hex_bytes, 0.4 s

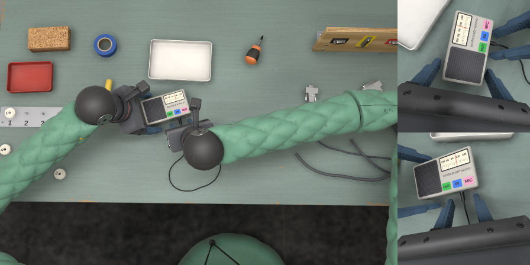R -41 989 213, -26 86 44, 95 14 30, 39. L -121 991 249, 48 87 14, 29 0 -96, 90. Camera 1014, 0 98 19, 100 0 0

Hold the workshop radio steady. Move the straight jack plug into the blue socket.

7FE8047A5800800800A3C8007FD7A98008008002F1
